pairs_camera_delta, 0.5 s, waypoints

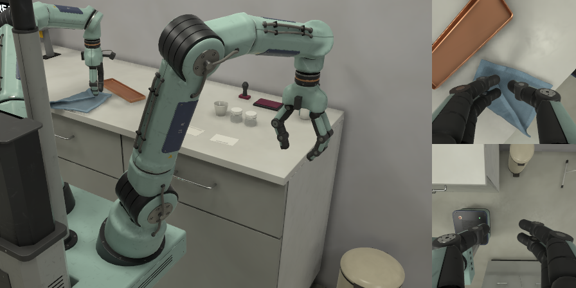R 218 6 1254, -2 88 47, 83 27 -48, 58, tips 0 -41 177, 15 39 178, -15 39 178. L -481 -222 1930, -5 86 51, 9 51 -86, 13, tips 0 19 177, 15 -17 178, -15 -17 178. Camera 766, 2 -89 -46

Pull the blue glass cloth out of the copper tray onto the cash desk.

R: position x=+0 y=+0 z=+0 grip=+1 thumb thumb_x=+0 thumb_y=+0 thumb_z=+0 index index_x=+0 index_y=+0 index_z=+0 middle middle_x=+0 middle_y=+0 middle_z=+0 | L: position x=+6 y=+4 z=+0 rotation rx=+3.0 ry=-38.6 rz=-20.8 grip=-1 thumb thumb_x=+0 thumb_y=+0 thumb_z=+0 index index_x=+0 index_y=+0 index_z=+0 middle middle_x=+0 middle_y=+0 middle_z=+0
